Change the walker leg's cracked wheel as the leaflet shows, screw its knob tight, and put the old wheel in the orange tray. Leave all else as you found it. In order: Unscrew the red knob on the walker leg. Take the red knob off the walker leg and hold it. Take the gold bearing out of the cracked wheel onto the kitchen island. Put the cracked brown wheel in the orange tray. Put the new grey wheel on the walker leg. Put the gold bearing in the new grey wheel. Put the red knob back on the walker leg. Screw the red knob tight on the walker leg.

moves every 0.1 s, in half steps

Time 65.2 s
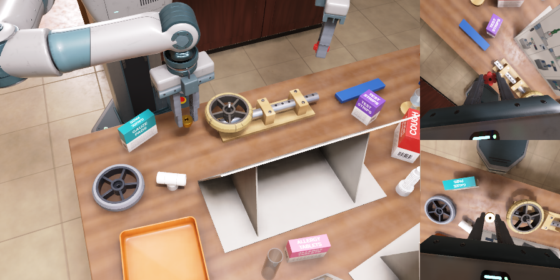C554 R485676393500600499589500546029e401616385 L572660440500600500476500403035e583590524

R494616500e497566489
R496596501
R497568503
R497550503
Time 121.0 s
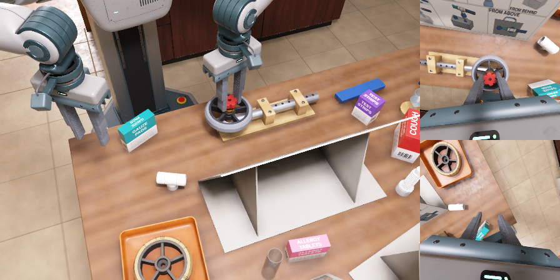C554 R437661369501600500405501530048e355592395 L512677408500600500419500441035e561595477

L502498506500648500500e515538493
L502498506500648500500
L502498506500646500500
L502498506500646500500
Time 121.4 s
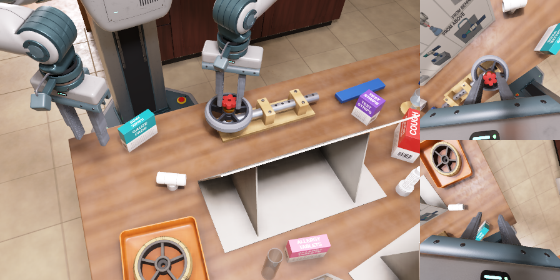C554 R437661369501600500405501530048e355592395 L512677408500600500402500519035e563601476

L502498506500646500500e508534491
L502498506500648500500
L502498506500648500500
L502498506500648500500
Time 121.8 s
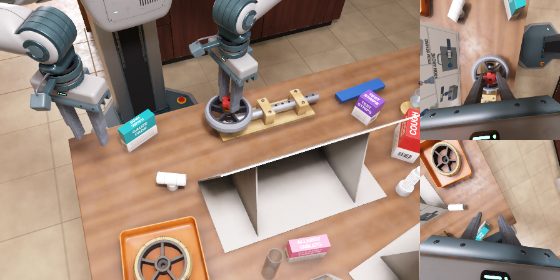C554 R437661369501600500405501530048e355592395 L512677408500600500455500589035e565606475

L502498506500646500500e503530491
L504498505500646500500
L504498505500646500500
L504498505500646500500e505528494
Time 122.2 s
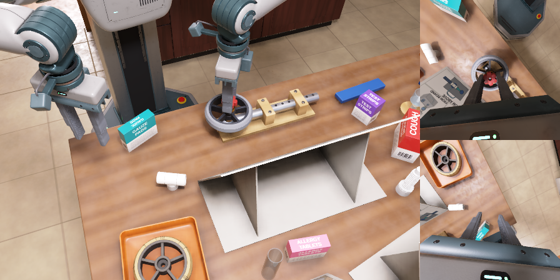C554 R437661369501600500405501530048e355592395 L512677408500600500533500594035e566611474

L503498503500646500500
L503498503500648500500
L503498503500648500500e503524495
L503498503500646500500
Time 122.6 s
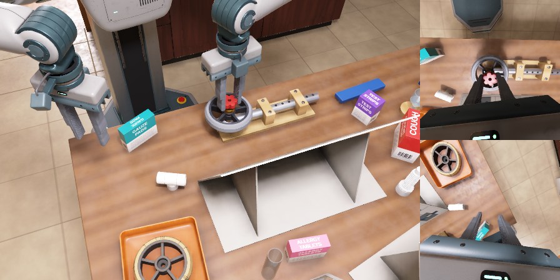C554 R437661369501600500405501530048e355592395 L512677408501600500592499540035e566614473

L501500504500640500500
L501500504500628500500
L501500504500596500500
L501500504500562500514
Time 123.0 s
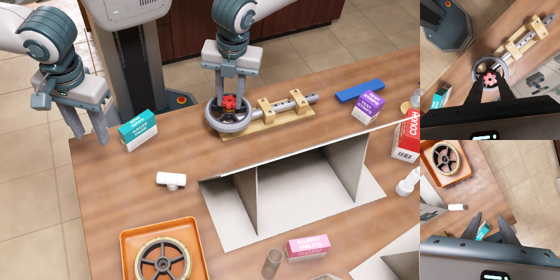C554 R437661369501600500405501530048e355592395 L512677408501600500596499471035e567618473

L501500504500532500513
hold
hold
L501496502500494500500e498494499
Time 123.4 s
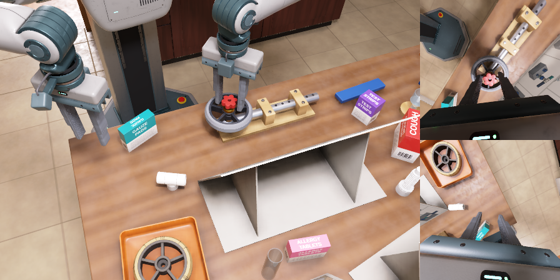C554 R437661369501600500405501530048e355592395 L512677408500600500591499458048e567618473

L501496502500454500500e496486499
L501496502500410500500
L499498502500376500500
L499498502500360500500
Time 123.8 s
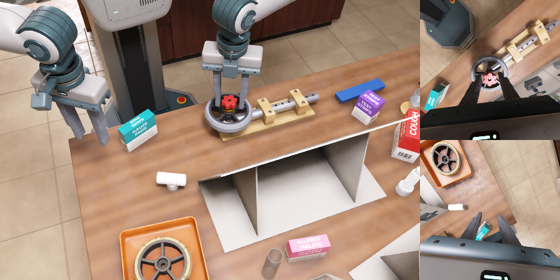C554 R437661369501600500405501530048e355592395 L512677408501600500599499485048e566616473

L499498502500354500500
L501498502500352500500e497480503
L501498502498352501500
L501498502498352501500
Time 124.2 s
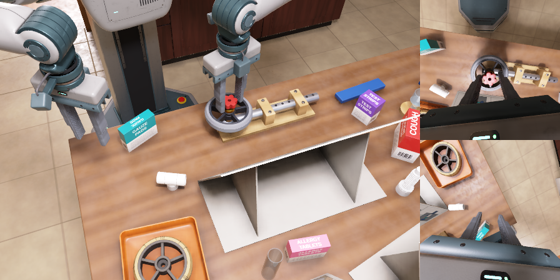C554 R437661369501600500405501530048e355592395 L512677408500600501573499568048e566613474

L499498504500352500500e495476504
L501498504500352500500
L501498502500352500500
L501498502498352501500
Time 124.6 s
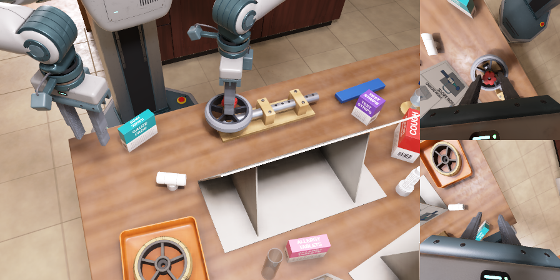C554 R437661369501600500405501530048e355592395 L512677408500600501500499600048e565609474

L499498502498352501500e493474504
L499498502498352501500
L499498502500352500500
L501496502500352500500
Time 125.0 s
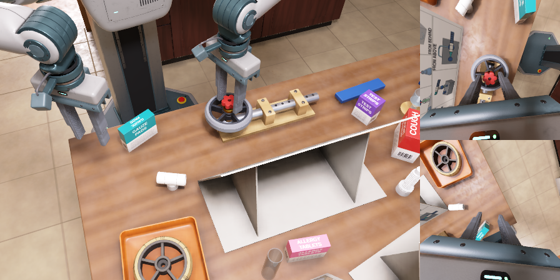C554 R437661369501600500405501530048e355592395 L512677408500600500427500568048e564604475

L501498502500352500500e489468503
L501498502500352500500
L501498502498352501500
L501498504500352500500
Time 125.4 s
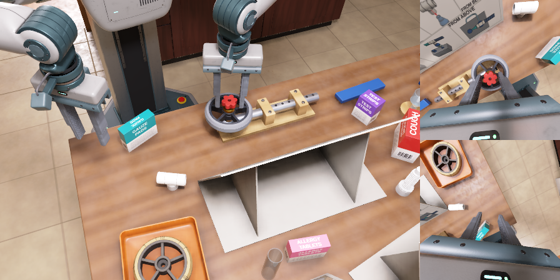C554 R437661369501600500405501530048e355592395 L512677408500600500400500493048e562599476

L501498504500352500500e482464503
L501498502500352500500
L501498502499352498500
L501496502499352498500
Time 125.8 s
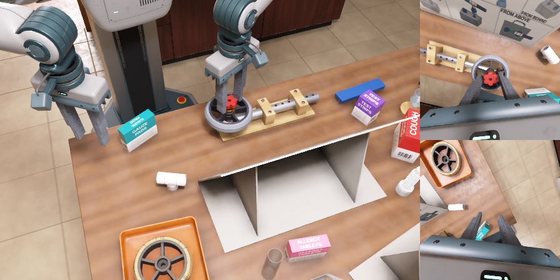C554 R437661369501600500405501530048e355592395 L512677408500600500437500422048e560593477

L501498504500352500500
L501496504500360500500
L501498504500398500500
L501498502500442500500
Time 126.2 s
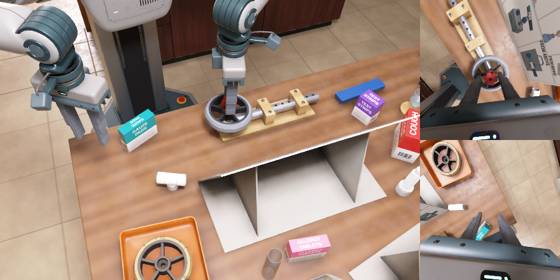C554 R437661369501600500405501530048e355592395 L512677408500600500508500400048e556587478

hold
L501498502500492500460
L501498502500498500460
L499498502500500500460e495496497
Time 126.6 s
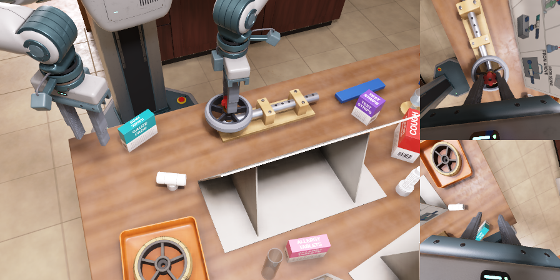C554 R437661369501600500405501530048e355592395 L512677408500600500519500402035e555586478

L499498504
hold
hold
hold
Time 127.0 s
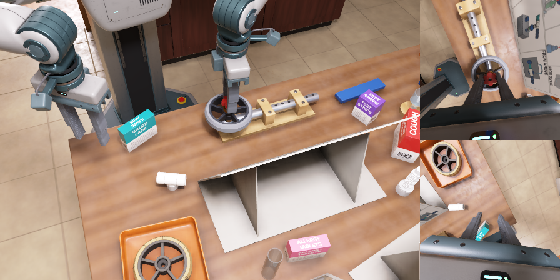C554 R437661369501600500405501530048e355592395 L512677408500600500519500402035e555585478

L499498504500546500500
L499498504500592500500
L499498504500628500500
L499498504498642501500
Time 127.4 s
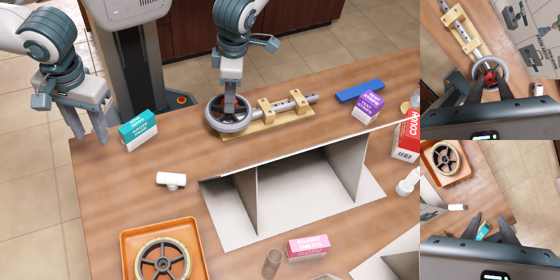C554 R437661369501600500405501530048e355592395 L512677408500600500482500402035e557588477

L499498504500648500500
L499498504500650500500e521544494
L499498504501650502500
L500498506501650502500
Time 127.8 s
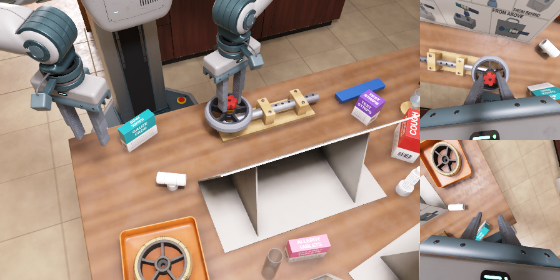C554 R437661369501600500405501530048e355592395 L512677408500600500416500446035e561595477

L500498506501650502500
L500498506501650502500e515540493
L500498506501650502500
L502498506501650502500
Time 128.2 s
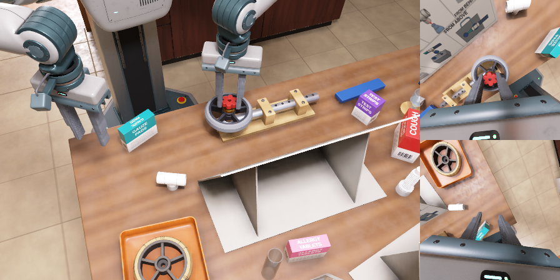C554 R437661369501600500405501530048e355592395 L512677408500600500403500524035e563601476

L502498506501650502500
L502498506500650500500e508534493
L502498506500650500500
L502498506502650499500
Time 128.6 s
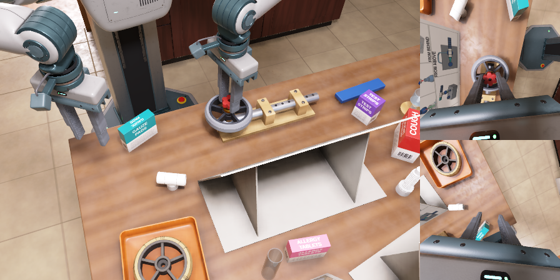C554 R437661369501600500405501530048e355592395 L512677408500600500452500588035e565606475

L504498505502650499500
L504498505502648499500e503530491
L504498505502648499500
L504498505500648500500
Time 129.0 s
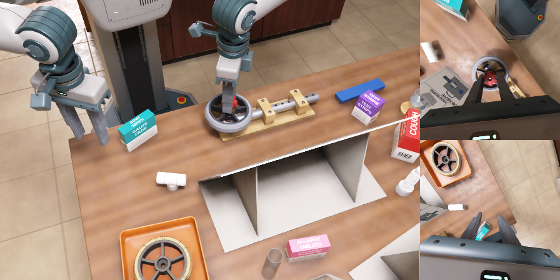C554 R437661369501600500405501530048e355592395 L512677408500600500522500598035e566611474

L504498505500650500500e502524493
L503498503500650500500
L503498503500648500500
L503498503499646498500
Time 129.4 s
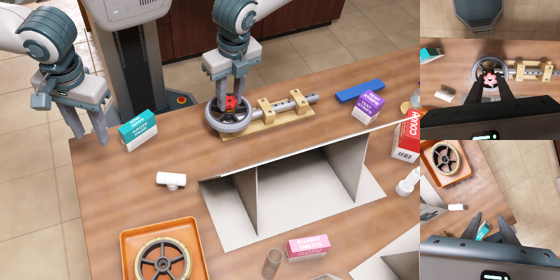C554 R437661369501600500405501530048e355592395 L512677408500600500591500541035e566615474

L503498503499642498500
L503498503499630498500e498518492
L502498501500598500500
L501498502500564500514
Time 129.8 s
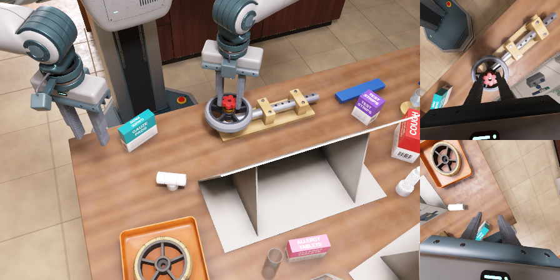C554 R437661369501600500405501530048e355592395 L512677408500600500596500471035e567618473

L501498502500532500513
hold
hold
L501500504499494498500
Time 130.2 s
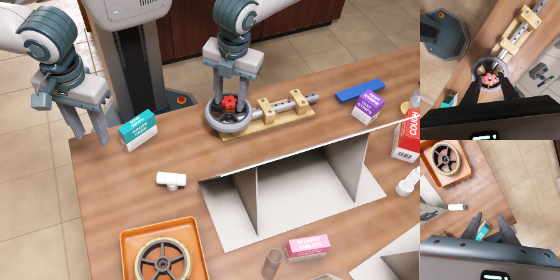C554 R437661369501600500405501530048e355592395 L512677408500600500591500457048e567618473

L501498504499456498500
L501498504500412500500
L499498502500378500500e496482501
L499498502500360500500
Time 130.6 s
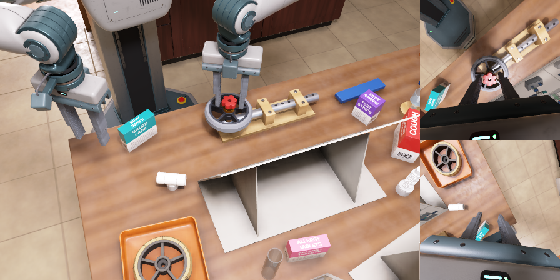C554 R437661369501600500405501530048e355592395 L512678408500600500600500493048e567617473

L499498502500356500500
L501498502500354500500
L501498502498354501500e497480503
L501498502498352501500
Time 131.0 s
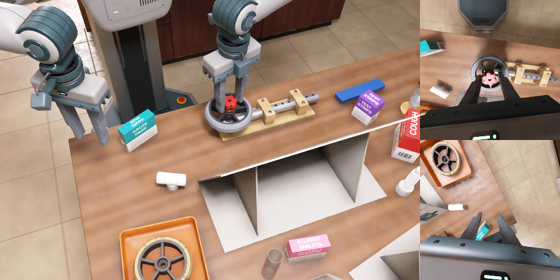C554 R437661369501600500405501530048e355592395 L512678408500600501574499567048e566614474

L501496504500352500500
L499498502500354500500
L501498502500354500500e492476500
L499498502500354500500
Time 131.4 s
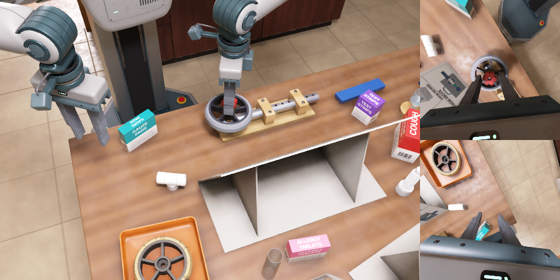C554 R437661369501600500405501530048e355592395 L512677408500600501502499600048e565610474

L501498502500352500500
L501498504500354500500
L501498502498354501500e491470505
L501498502500354500500
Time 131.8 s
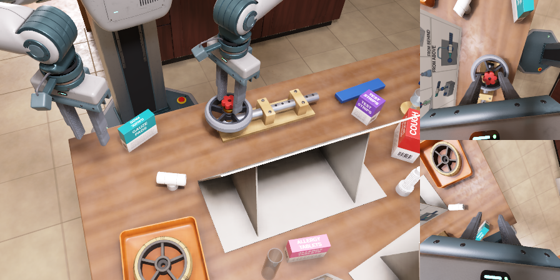C554 R437661369501600500405501530048e355592395 L512678408500600501429499570048e564605475

L499496502498352499500
L499498502500352500500
L501498502500354500500
L501498504500354500500e486468502
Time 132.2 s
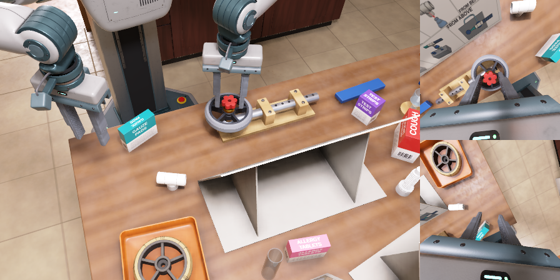C554 R437661369501600500405501530048e355592395 L512678408500600500400500496048e563600476

L501498502500354500500
L501498504499354498500
L501498504500352500500e480462502
L501498502500352500500
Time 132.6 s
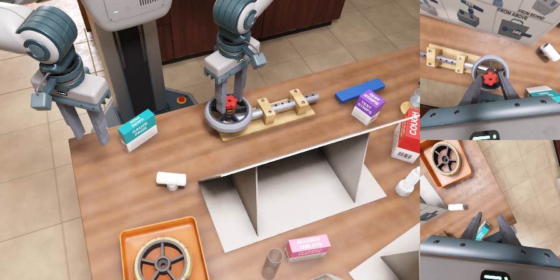C554 R437661369501600500405501530048e355592395 L512678408500600500434500425048e560594477

L501496502500354500500
L501498502500362500500
L501498502499398498500
hold
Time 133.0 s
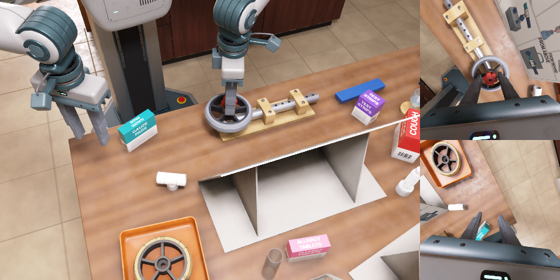C554 R437661369501600500405501530048e355592395 L512677408500600500503500400048e557588478

L501498504500476500500
L501498504500492500460
L501498504500498500460
L499498504500500500464
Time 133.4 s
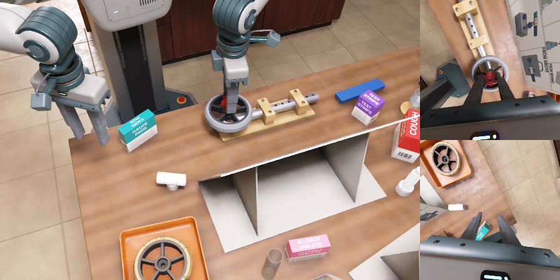C554 R437661369501600500405501530048e355592395 L512677408500600500514500401035e556587478

hold
hold
hold
L499498504500546500500
L499498504500590500500
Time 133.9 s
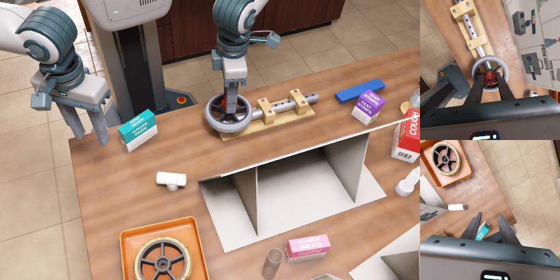C554 R437661369501600500405501530048e355592395 L512677408500600500503500400035e556587478

L499498504500626500500e521540494
L499498504500640500500
L499498504500646500500
L499498504500648500500
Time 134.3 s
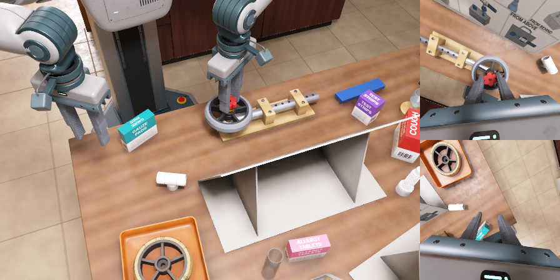C554 R437661369501600500405501530048e355592395 L512678408500600500434500425035e560593477

L500498506500648500500e517540493
L500498506500648500500
L500498506500648500500
L500498506500648500500
